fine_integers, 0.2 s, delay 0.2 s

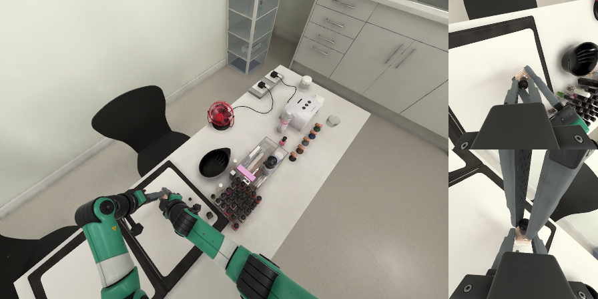R 475 180 75, 62 42 -66, 77 -51 39, 29. L 462 192 115, 27 -30 -91, 25 -90 37, 17. Base. Camera 261 -18 763, 44 -13 -89, -28 -96 0
47539,17964,7533,-23904,-15502,-12828,2927,46193,19194,11494,27429,4235,3214,1701,0,0,0

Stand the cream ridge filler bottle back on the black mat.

47495,18025,7533,-23812,-15613,-12774,0,46217,19170,11498,27435,4095,3245,14,-4,-4,1
